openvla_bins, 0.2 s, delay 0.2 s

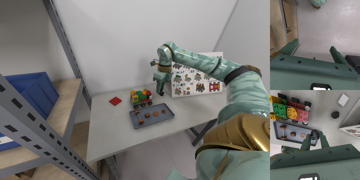R 149 -4 534, 1 81 58, 70 -42 58, 30. L -401 420 -109, 1 81 59, 20 57 -79, 110. Base. Head -42 36. Camera 428, 0 -81 -59

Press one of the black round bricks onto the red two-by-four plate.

110 124 136 128 153 146 2 128 128 128 128 128 128 255 128 128 128 128 128
